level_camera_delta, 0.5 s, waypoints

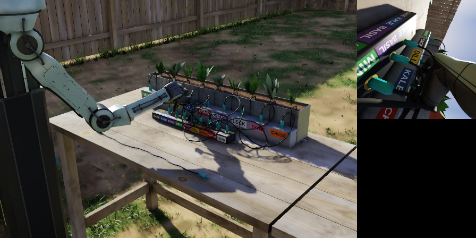R 40 671 1868, 71 44 55, -61 0 79, 25, tips 23 26 129, 22 88 130, 8 52 88, -14 49 79. Base. Camera 760, -1 38 92, 100 3 0

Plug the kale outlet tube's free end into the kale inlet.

R460453441501517515491t500500500i500501501m500500501r501500500 B500500500
